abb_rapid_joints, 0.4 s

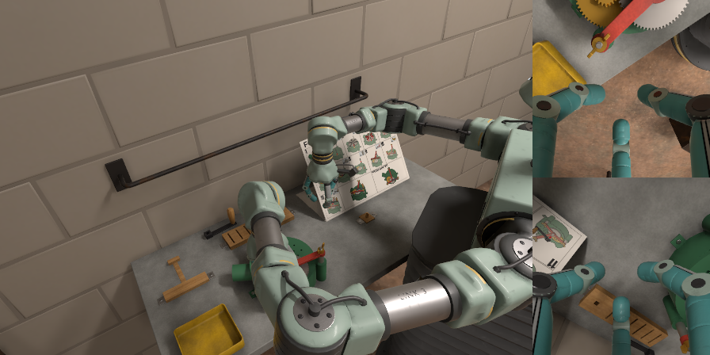R joints 86 13 -79 86 -138 125 132, 518 -17 168, 0 0 -100, 23 97 0, 36, tips 0 -26 147, 22 13 147, -22 13 147. L joints 105 57 -100 105 -117 110 -109, 472 328 200, 0 0 -100, -50 -87 0, 36, tips 0 26 146, 22 -13 147, -23 -13 147. Torso joints 273. Base. Camera 128 724 876, 51 -62 -59, -81 -57 -10
T_ROB_R: MoveAbsJ [86.3,13.1,-78.8,86.4,-138.2,124.7,132.1], vmax, fine, tool0;
T_ROB_R: g_MoveTo 35.9;
T_ROB_R: Set_thumb [0.0,-26.2,146.6];
T_ROB_R: Set_index [22.2,13.2,146.8];
T_ROB_R: Set_middle [-22.3,13.0,146.7];
T_ROB_L: MoveAbsJ [105.2,57.5,-99.9,104.9,-117.3,110.4,-108.9], vmax, fine, tool0;
T_ROB_L: g_MoveTo 36.0;
T_ROB_L: Set_thumb [0.0,26.1,146.5];
T_ROB_L: Set_index [22.3,-13.1,146.6];
T_ROB_L: Set_middle [-22.6,-13.1,146.8];
Set_torso [273.1];
Set_base [0.0,0.0,0.0];

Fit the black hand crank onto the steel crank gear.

T_ROB_R: MoveAbsJ [86.3,12.8,-79.0,86.0,-138.2,124.6,132.0], vmax, fine, tool0;
T_ROB_R: g_MoveTo 36.1;
T_ROB_R: Set_thumb [0.0,-26.2,146.8];
T_ROB_R: Set_index [22.5,13.4,146.9];
T_ROB_R: Set_middle [-22.1,13.3,146.8];
T_ROB_L: MoveAbsJ [105.1,57.5,-99.9,104.6,-117.3,110.3,-109.1], vmax, fine, tool0;
T_ROB_L: g_MoveTo 35.9;
T_ROB_L: Set_thumb [0.0,26.4,146.6];
T_ROB_L: Set_index [21.8,-12.5,145.9];
T_ROB_L: Set_middle [-22.3,-12.9,147.0];
Set_base [1.2,30.5,-3.8];
